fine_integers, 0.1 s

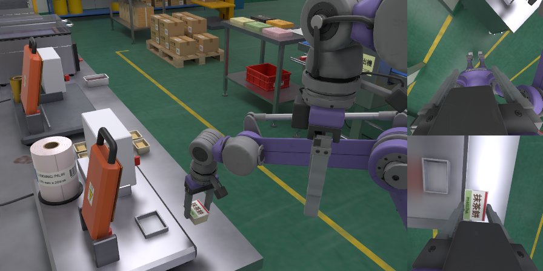R 565 -345 969, 16 -15 -98, -71 -71 0, 51. L 286 -13 1333, 0 0 -100, 0 -100 0, 80. Camera 312 458 1653, 25 -85 -47, -96 -28 0
56493,-34461,96919,28141,-11660,3116,5107,28595,-1276,133287,31408,-1,-19,8000

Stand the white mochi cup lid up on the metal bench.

53146,-35449,94421,28128,-11661,3012,4845,28613,-1280,133284,31414,-2,-2,8000
